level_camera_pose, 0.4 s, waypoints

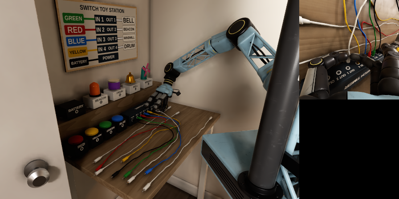R 56 493 1104, -33 82 -46, -48 -57 -67, 3, tips 0 -15 159, 30 100 174, 0 11 161, -30 100 173. Base. Camera 528, 0 35 94, 100 0 0
R514623526467582454452443433003t500500500i500500500m500500500r500500500 B500500500

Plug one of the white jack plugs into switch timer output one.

R511623528467582454452443433000t500523482i500497502m500465471r500498501
